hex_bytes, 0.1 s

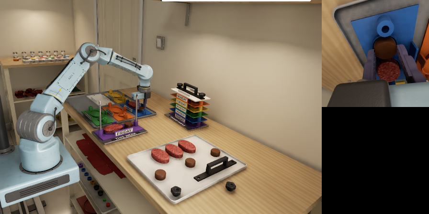R -70 506 1322, -1 100 -1, -80 -1 -60, 36. Base. Camera 546, 2 36 93, 100 -6 0

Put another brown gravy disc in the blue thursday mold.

8008008008008008005C1800800800
